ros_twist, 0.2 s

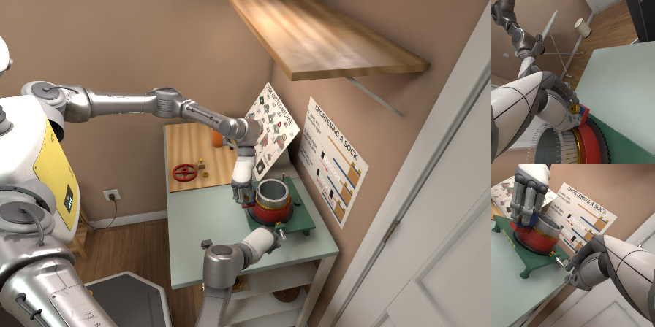R 606 -228 138, 39 16 -91, 84 34 42, 7, tips 17 39 135, 26 62 136, 7 62 135, -10 43 72. L 621 -23 144, 19 -14 -97, 61 80 1, 21, tips 16 -34 133, 26 -71 135, 6 -72 135, -11 -43 65. Base. Camera 345 -651 898, 30 69 -66, 93 -37 4

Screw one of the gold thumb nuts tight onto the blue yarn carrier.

right_twist: {linear: {x: 0.000, y: 0.000, z: 0.000}, angular: {x: 0.00, y: 0.00, z: 0.00}}
right_gripper: {position: 0.006}
right_thumb: {thumb_x: 0.000, thumb_y: 0.000, thumb_z: 0.000}
right_index: {index_x: 0.000, index_y: 0.000, index_z: 0.000}
right_middle: {middle_x: 0.000, middle_y: 0.000, middle_z: 0.000}
right_ring: {ring_x: 0.000, ring_y: 0.000, ring_z: 0.000}
left_twist: {linear: {x: -0.003, y: -0.001, z: 0.001}, angular: {x: 0.01, y: 0.00, z: 2.06}}
left_gripper: {position: 0.023}
left_thumb: {thumb_x: -0.001, thumb_y: 0.014, thumb_z: 0.003}
left_index: {index_x: 0.000, index_y: -0.005, index_z: 0.001}
left_middle: {middle_x: 0.000, middle_y: -0.005, middle_z: -0.004}
left_ring: {ring_x: 0.000, ring_y: 0.000, ring_z: 0.000}
cmd_vel: {linear: {x: 0.000, y: 0.000}, angular: {z: 0.00}}
